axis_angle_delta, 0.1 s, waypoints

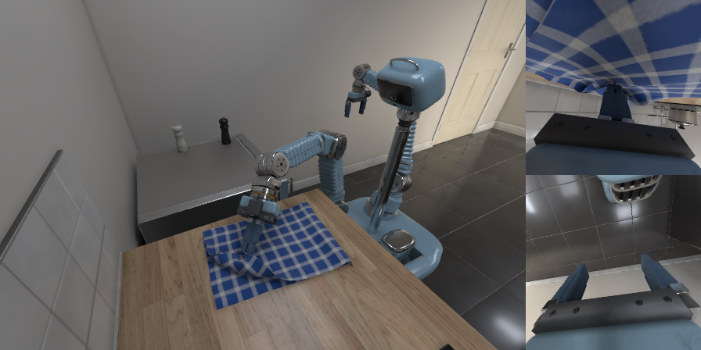R 425 -202 931, 0 0 -100, 0 100 0, 94. L -202 694 936, -55 56 -62, -72 -70 0, 2. Camera -575 806 1405, 77 -33 -55, -41 -91 -4

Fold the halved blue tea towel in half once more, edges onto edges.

right position: 0.0 0.0 0.0; rotation: 0.65 -0.76 0.01 0.1
left position: -0.4 0.5 1.0; rotation: 0.44 -0.86 0.26 0.4; gripper: 0.0
